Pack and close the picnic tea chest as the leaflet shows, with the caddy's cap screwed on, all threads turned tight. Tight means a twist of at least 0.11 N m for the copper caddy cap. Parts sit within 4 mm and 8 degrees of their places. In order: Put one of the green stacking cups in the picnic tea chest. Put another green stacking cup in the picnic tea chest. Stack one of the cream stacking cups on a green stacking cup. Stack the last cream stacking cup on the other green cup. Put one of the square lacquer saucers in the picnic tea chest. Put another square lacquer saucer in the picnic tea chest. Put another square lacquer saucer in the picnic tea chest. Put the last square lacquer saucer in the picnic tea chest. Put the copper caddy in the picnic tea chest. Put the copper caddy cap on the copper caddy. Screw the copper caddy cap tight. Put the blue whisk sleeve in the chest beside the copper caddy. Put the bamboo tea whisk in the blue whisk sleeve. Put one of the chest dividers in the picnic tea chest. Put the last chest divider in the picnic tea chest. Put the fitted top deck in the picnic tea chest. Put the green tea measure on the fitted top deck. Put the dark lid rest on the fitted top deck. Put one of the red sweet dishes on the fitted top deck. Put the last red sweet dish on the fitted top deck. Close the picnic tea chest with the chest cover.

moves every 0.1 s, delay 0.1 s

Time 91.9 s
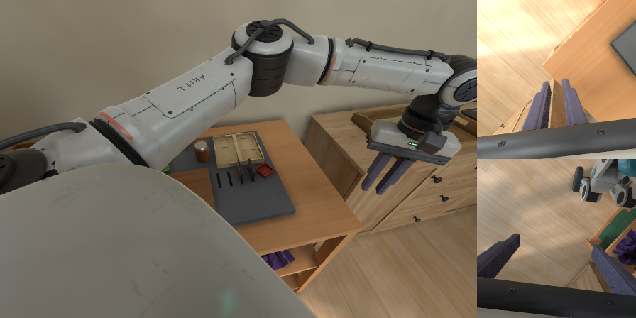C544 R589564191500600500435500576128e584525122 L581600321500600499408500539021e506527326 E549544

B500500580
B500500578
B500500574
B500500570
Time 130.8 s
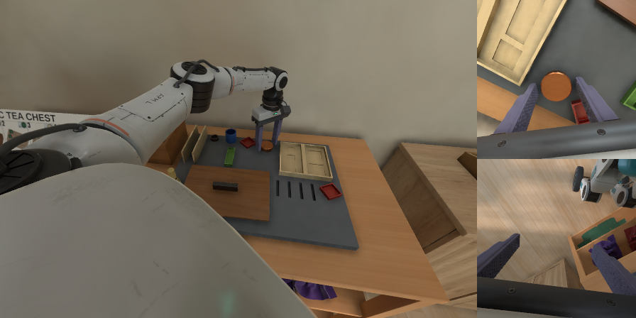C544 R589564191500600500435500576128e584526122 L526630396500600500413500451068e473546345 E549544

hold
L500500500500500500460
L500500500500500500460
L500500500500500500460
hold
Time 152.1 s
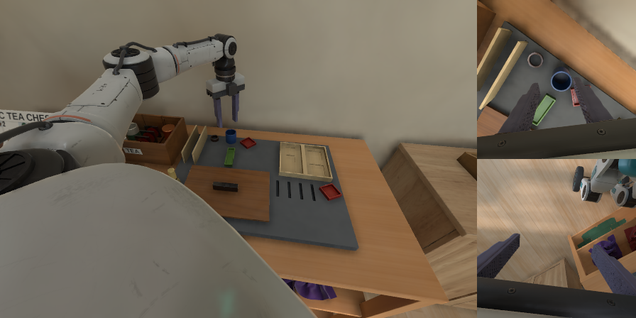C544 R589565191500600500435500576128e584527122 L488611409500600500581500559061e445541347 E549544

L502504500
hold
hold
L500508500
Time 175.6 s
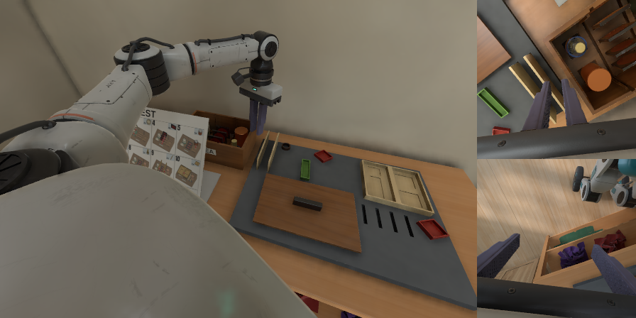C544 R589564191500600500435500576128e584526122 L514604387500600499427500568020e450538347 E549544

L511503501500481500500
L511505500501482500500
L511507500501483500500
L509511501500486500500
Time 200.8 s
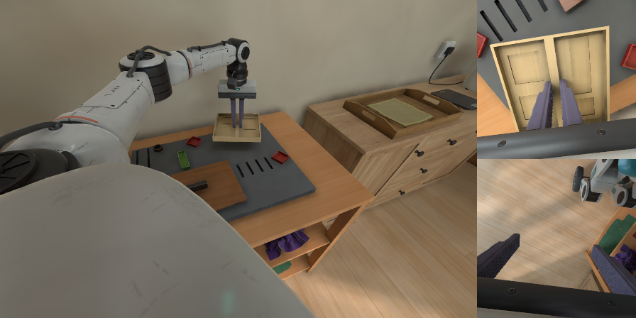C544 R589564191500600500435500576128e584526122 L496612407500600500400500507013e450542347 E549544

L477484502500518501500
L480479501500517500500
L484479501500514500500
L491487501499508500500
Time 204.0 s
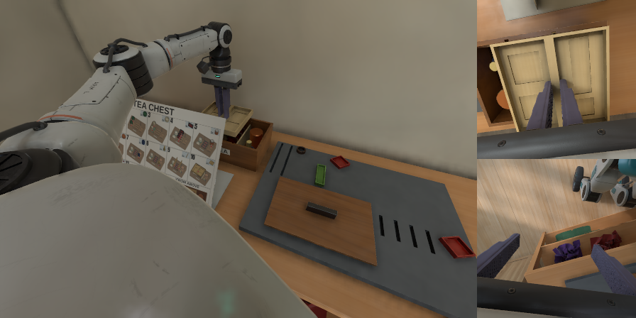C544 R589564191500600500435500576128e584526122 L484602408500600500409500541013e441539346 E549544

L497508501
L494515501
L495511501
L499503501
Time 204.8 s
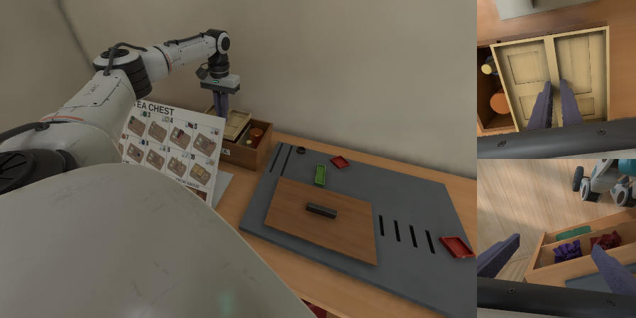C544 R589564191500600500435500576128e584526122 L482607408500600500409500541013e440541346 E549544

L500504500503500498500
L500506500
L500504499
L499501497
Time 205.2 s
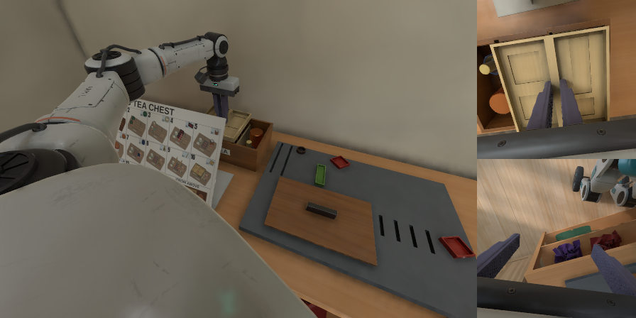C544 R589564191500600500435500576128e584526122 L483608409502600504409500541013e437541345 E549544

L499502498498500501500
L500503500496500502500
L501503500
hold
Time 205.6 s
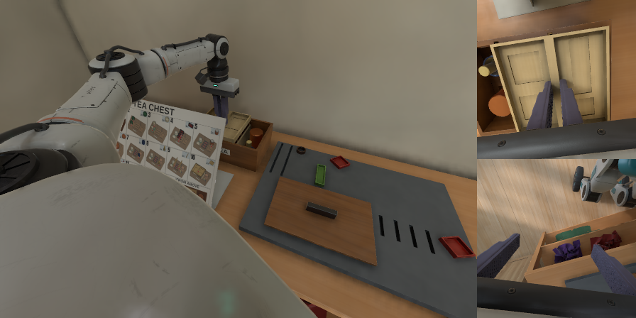C544 R589564191500600500435500576128e584526122 L482610408501600501409501541013e439542346 E549544

hold
hold
L499500501
L498501501499500501500
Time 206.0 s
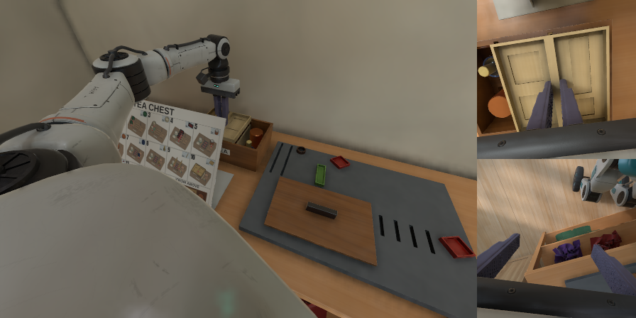C544 R589564191500600500435500576128e584526122 L483610408500600500409500541013e439542346 E549544

L499506501
L500512500
L501513500
L501510500
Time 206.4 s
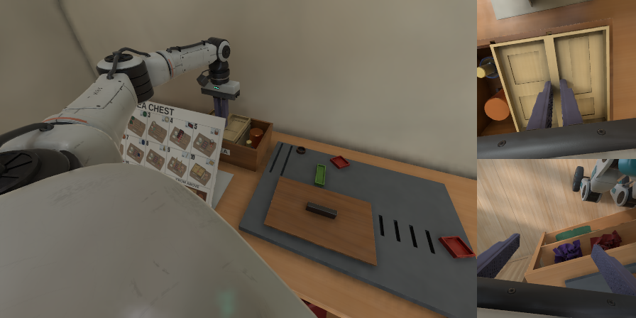C544 R589564191500600500435500576128e584526122 L482613408499600499409500541013e441543346 E549544

L500505500
L500501500
hold
hold
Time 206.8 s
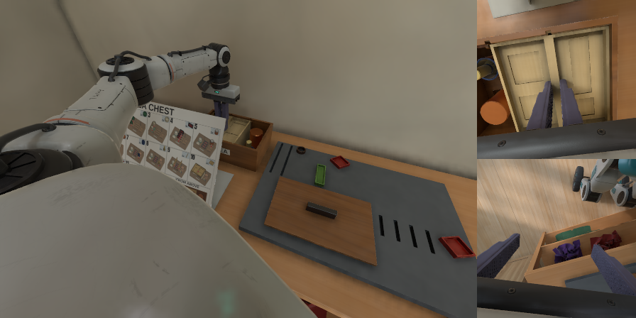C544 R589564191500600500435500576128e584526122 L482616408500600500409500541013e441544346 E549544

L500501500500500500510
L500501500500500500505
hold
hold
L500500500
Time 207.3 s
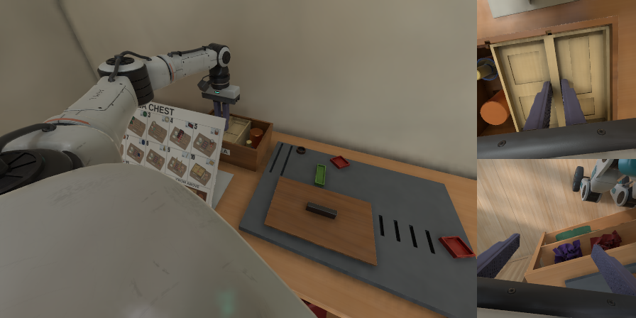C544 R589564191500600500435500576128e584526122 L482616408500600500409500541018e441544346 E549544

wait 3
L500488500
L502478499
L514476492
L528479483500499500526
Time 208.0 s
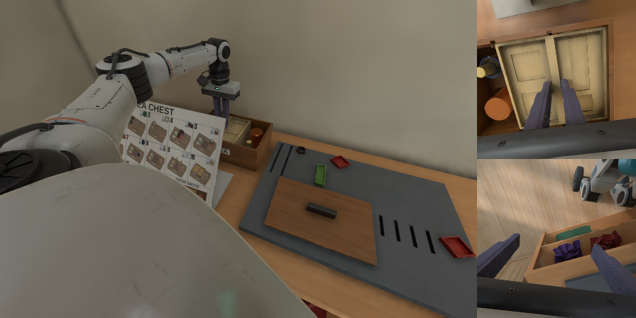C544 R589564191500600500435500576128e584526122 L483611408500600500409500541018e440542346 E549544

L540485477e512493501
L546492474e516493502
L548497473
L547499473
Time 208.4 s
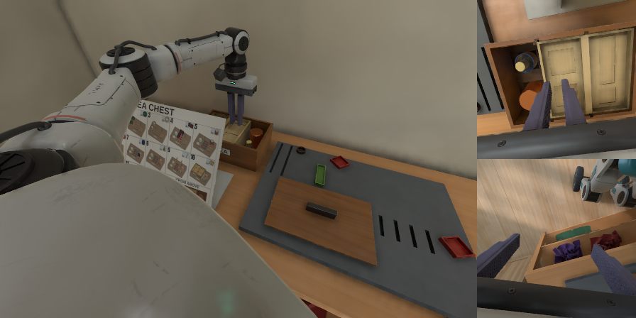C544 R589565191500600500435500576128e584526122 L499604399500600500409500541028e445540347 E549544

L547500473499499500500
L548500473
L548500473
L547500473500499499500
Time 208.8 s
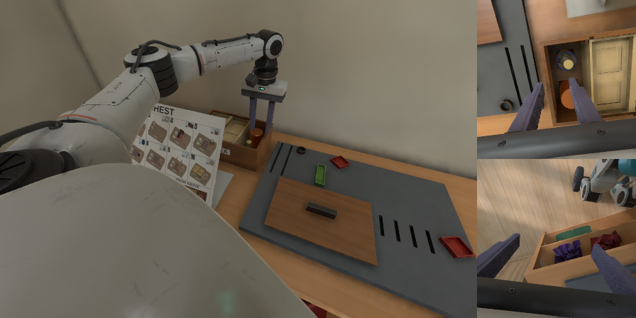C544 R589564191500600500435500576128e584526122 L520604387499600500408500540044e456540347 E549544

L547500473e534498496
L548500473e536495493
L548501473
L547503473500499500500
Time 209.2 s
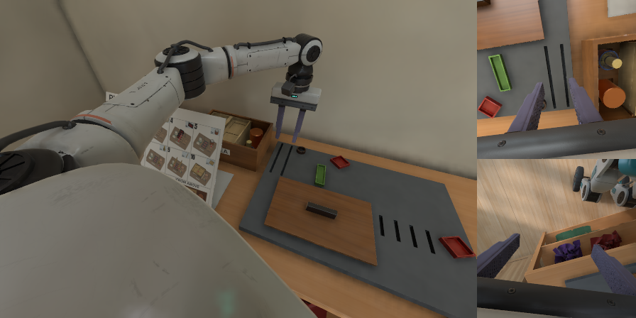C544 R589564191500600500435500576128e584526122 L541604375500600500408500539044e472539345 E549544

L546510474
L544517475
L537524479
L529529483500499499500
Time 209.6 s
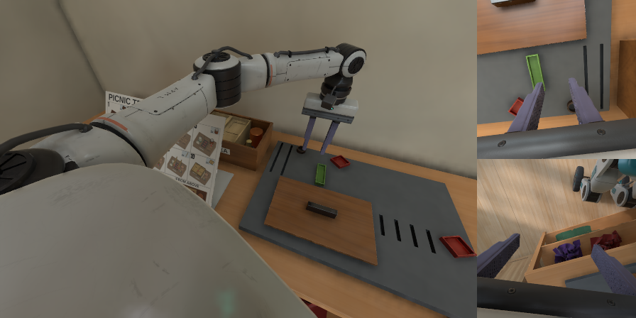C544 R589564191500600500435500576128e584525122 L561607363499600500407500538044e490541338 E549544

L517528491
L507523496
L502513499
L501504500
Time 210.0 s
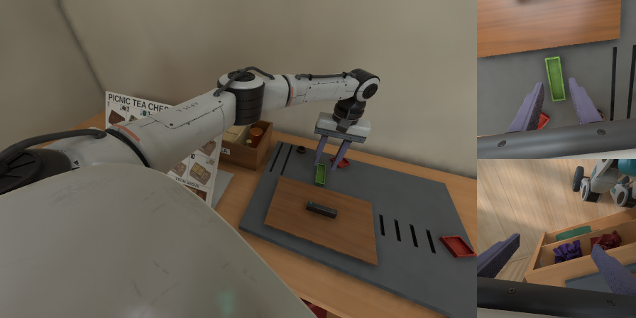C544 R589564191500600500435500576128e584526122 L569619358500600499407500537044e499547333 E549544

hold
hold
L500510501501500500500
L500520502e503507497
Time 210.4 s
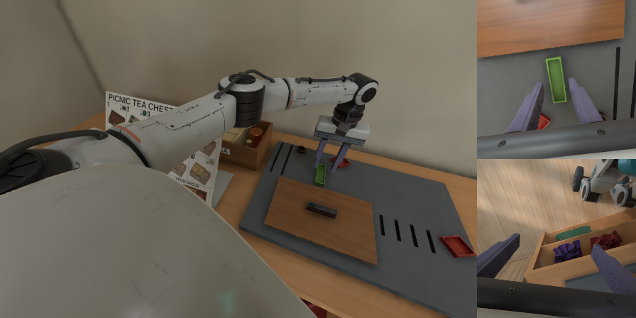C544 R589564191500600500435500576128e584526122 L569621358500600500407500537044e499547333 E549544

L500522501e504508496
L500517500e503506498
L500511500
hold
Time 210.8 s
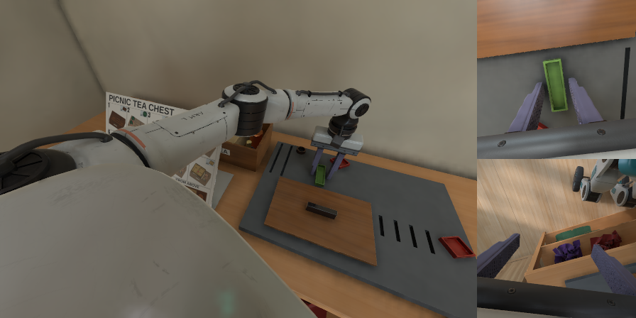C544 R589564191500600500435500576128e584526122 L569630358500600500407500537044e500551332 E549544

hold
L500499500500500500460
L500499500500500500460
L500500500500500500460
hold
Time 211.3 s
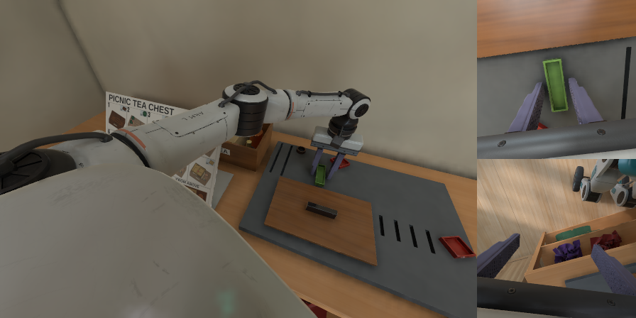C544 R589564191500600500435500576128e584526122 L569630359500600500407500537037e500551331 E549544

L500500500500500500471
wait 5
L500491500
L500480500
L499468500
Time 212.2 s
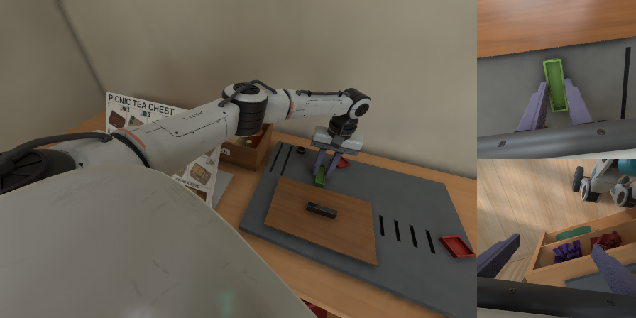C544 R589564191500600500435500576128e584526122 L569628358500600500407500537029e500551332 E549544

L496462501
L486460507
L474463512
L464471517
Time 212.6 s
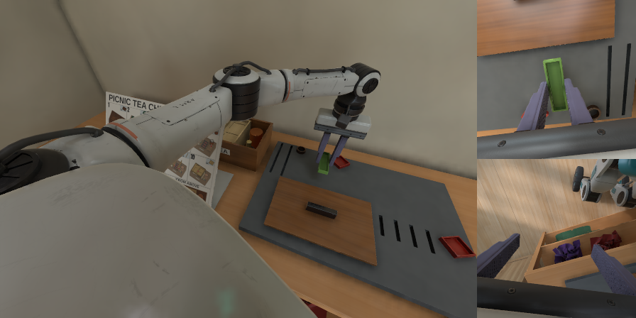C544 R589564191500600500435500576128e584526122 L567613360500600501407500537029e495544336 E549544

L458480520e462490518
L455489521499501501500e459492515
L454495522e458496512
L454498522e458499509
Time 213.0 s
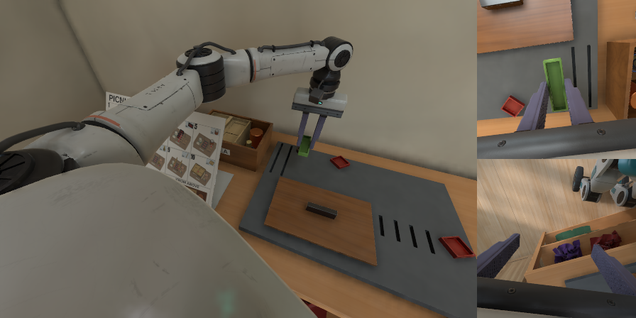C544 R589565191500600500435500576128e584526122 L549603368500600501407500538029e478539344 E549544

L454499522500501500500
L453500522
L453500523
L453501522
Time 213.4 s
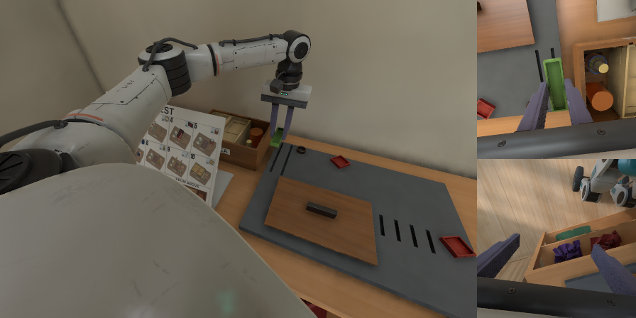C544 R589564191500600500435500576128e584526122 L529602378501600501408500539029e460539347 E549544

L453501522500501501500
L454500522e472497498
L454499523
L453500523
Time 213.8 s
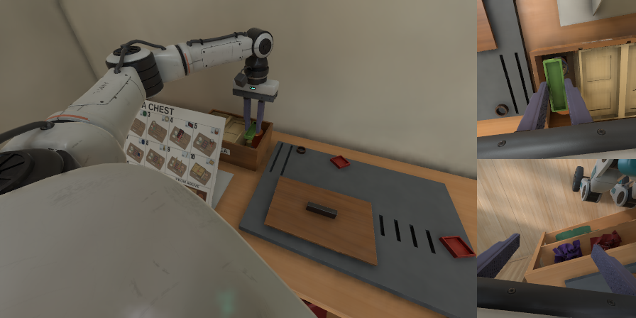C544 R589564191500600500435500576128e584526122 L508603388500600500408500540029e445539347 E549544

L453501522
L454501522500501501500
L454502522
L458504520
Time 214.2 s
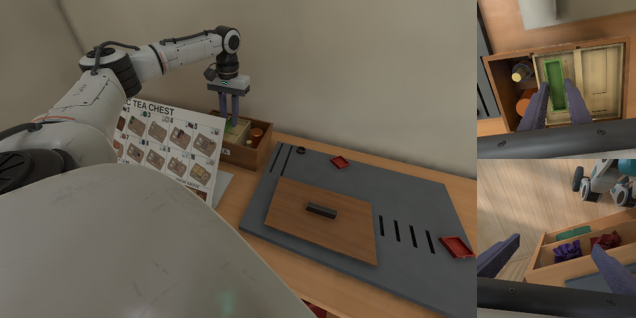C544 R589565191500600500435500576128e584527122 L487603398500600500408500540029e435540345 E549544

L464505518
L472507514
L481508509
L491505504
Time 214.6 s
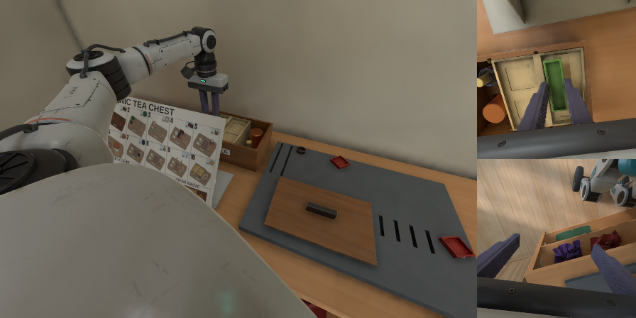C544 R589565191500600500435500576128e584526122 L471605406500600500409500541029e430541343 E549544

hold
L500500500
hold
L500501500500501499500
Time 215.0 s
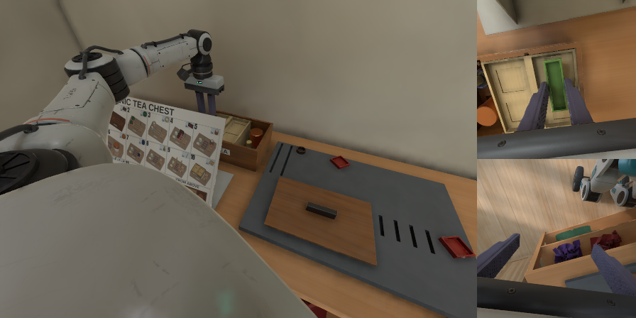C544 R589565191500600500435500576128e584526122 L469607407499600500409499541029e429541343 E549544

L501506500
L501511500501501499500
L501513501
L500512501
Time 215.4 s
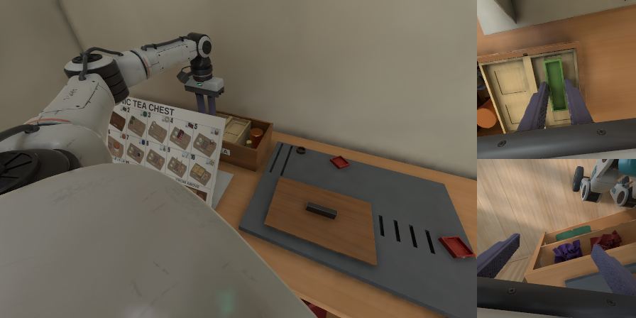C544 R589565191500600500435500576128e584526122 L469609407501600501409500542029e428542343 E549544

L501510500
L501508500
L500507500
L499507500
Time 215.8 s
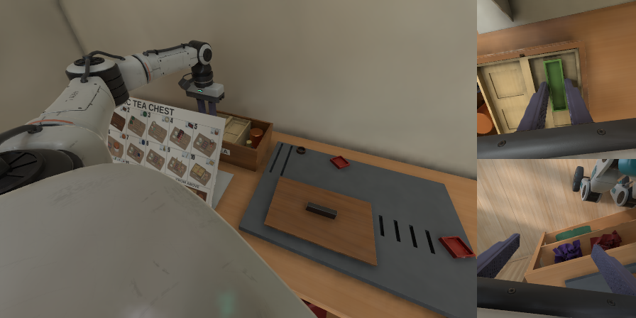C544 R589565191500600500435500576128e584526122 L469614407501600501409500542029e428543343 E549544

L500504500
hold
L500501500
hold
L500501500500500500510
L500501500500500500506
hold
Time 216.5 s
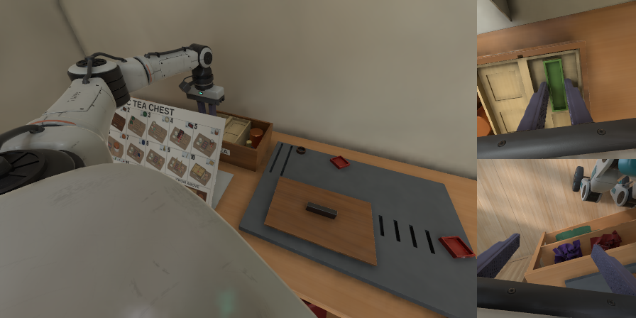C544 R589565191500600500435500576128e584526122 L469616407501600501409500542029e429544343 E549544

hold
hold
hold
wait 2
L500491500
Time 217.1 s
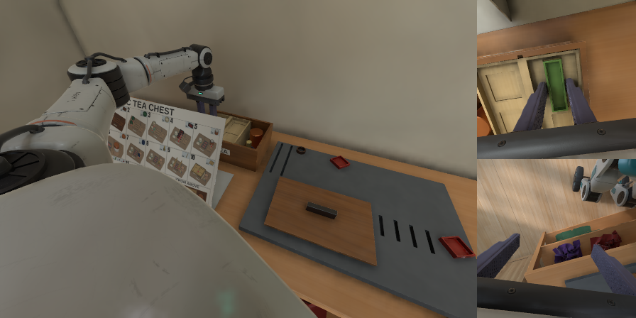C544 R589565191500600500435500576128e584526122 L469616407501600501409500542035e429544343 E549544

L502481500e499491501
L512477500
L524478498500499500515
L537484498
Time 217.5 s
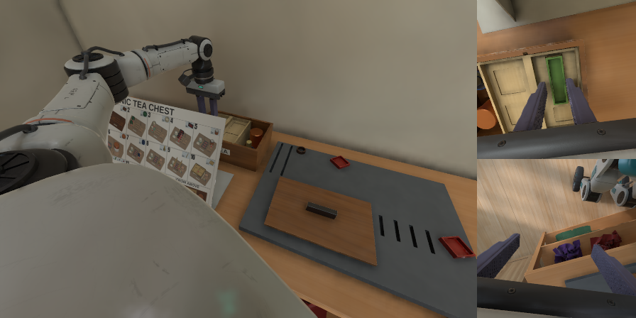C544 R589564191500600500435500576128e584526122 L471609407501600501409500542035e430541343 E549544

L546491498499500500500
L551496497
L551499497
L547500498500499500500
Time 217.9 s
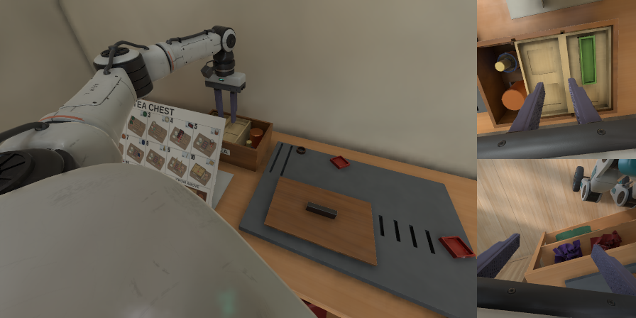C544 R589564191500600500435500576128e584526122 L490604406501600500409501541050e443540346 E549544

L544501498
L536502498500500500500
L527502498
L515501499
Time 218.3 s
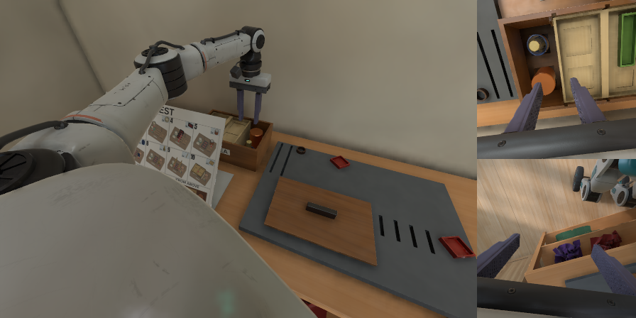C544 R589565191500600500435500576128e584526122 L509605405500600500409500541050e461540347 E549544

hold
hold
hold
B500500495
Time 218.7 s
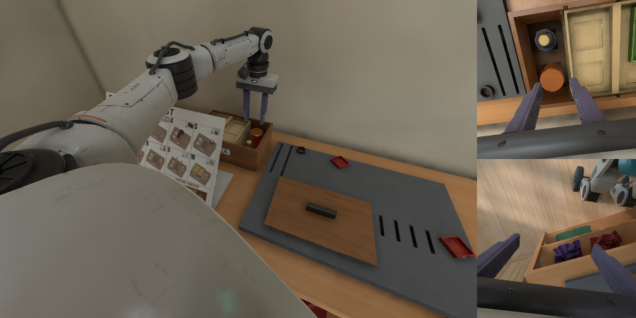C544 R589564191500600500435500576128e584526122 L513605404501600500409501541050e465540347 E549544

B500500482
L501500500 B500500464
R500500499 L502500499 B500500450
L502500499 B500500442
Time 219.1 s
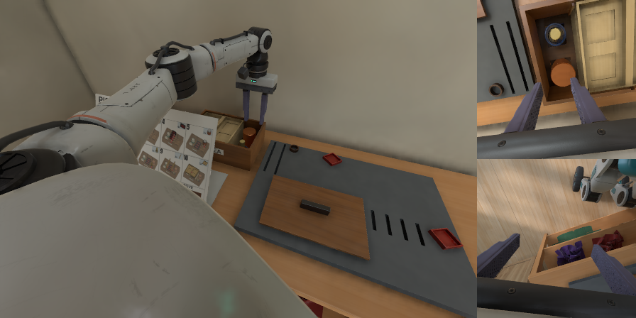C544 R589564191500600500435500576128e584526121 L513605405501600500409501541050e465540346 E549544

R500500499 L501500500 B500500442
B500500449
B500500462
B500500480
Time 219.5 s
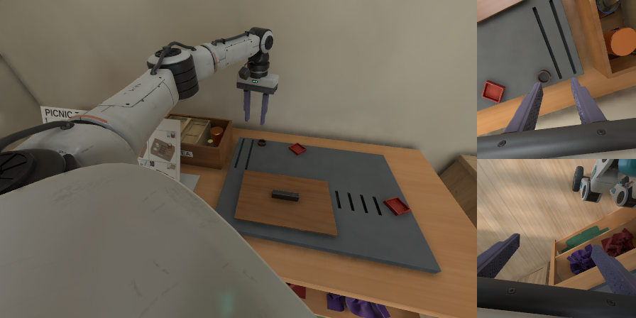C544 R589565190500600500435500576128e584527122 L514605404501600500409501541050e465540347 E549544

R500500501 L498500501
L497500501
hold
R500500500
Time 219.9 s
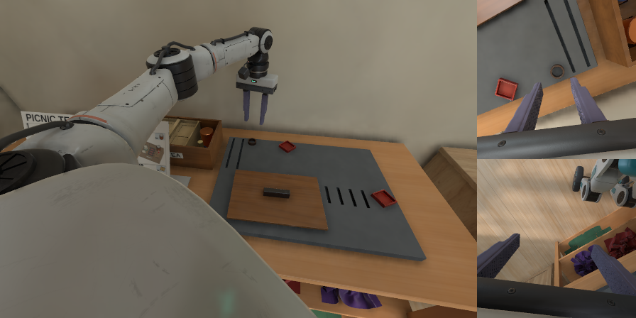C544 R589564191500600500435500576128e584527121 L513605405500600500409500541050e465540346 E549544

hold
hold
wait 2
Re500500500 Le500493500
hold
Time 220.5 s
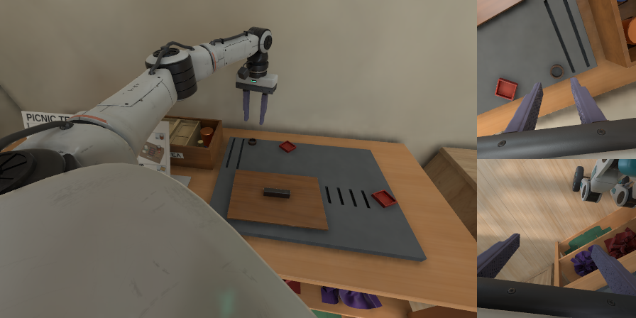C544 R589565191500600500435500576128e584526122 L513605405501600500409501541050e465540347 E549544

Le500489499
Le501487499
hold
Le502491499
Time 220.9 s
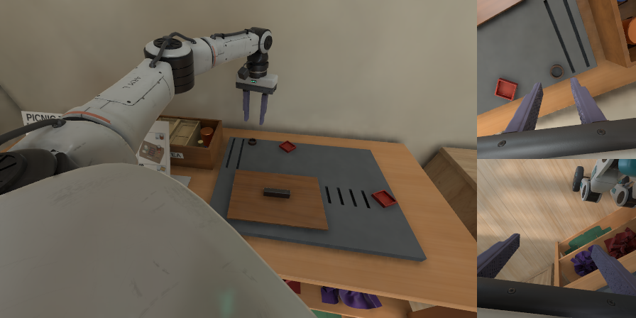C544 R589565191500600500435500576128e584526122 L513605405501600500409500541050e465536346 E549544

Le504488499
hold
hold
hold
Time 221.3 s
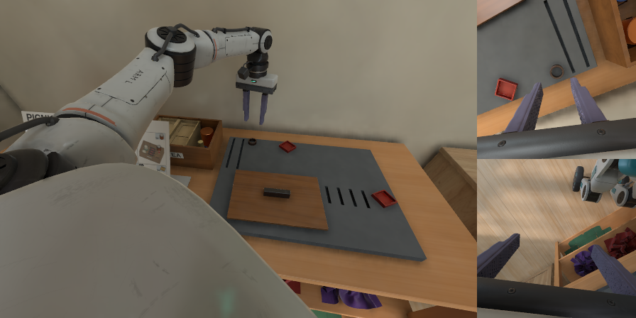C544 R589565191500600500435500576128e584526122 L513605405500600500409500541050e466532346 E549544

L500510500
L499522500
L499532500
L499537500e503513500
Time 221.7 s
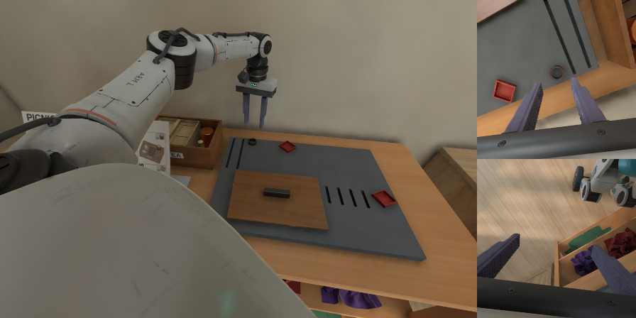C544 R589565191500600500435500576128e584526122 L513609405501600500409501541050e466534346 E549544

L500536500
L501532500
L501526500500501500500
L500518500
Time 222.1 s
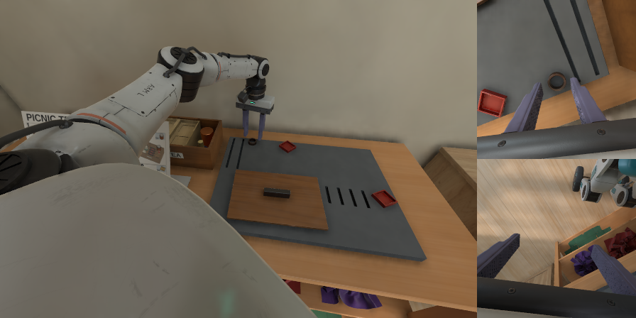C544 R589564191500600500435500576128e584526122 L513625404500600500409501541050e468541346 E549544

L500509500
hold
hold
L500500500500500500460
L500500501500500500460
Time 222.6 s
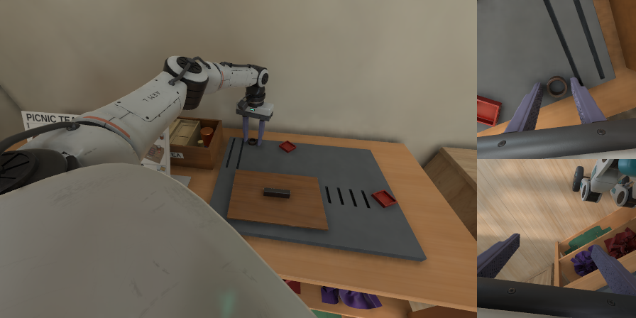C544 R589564191500600500435500576128e584526122 L513630404500600500409501541050e469544346 E549544

L500500500500500500460
L500500500500500500460
hold
hold
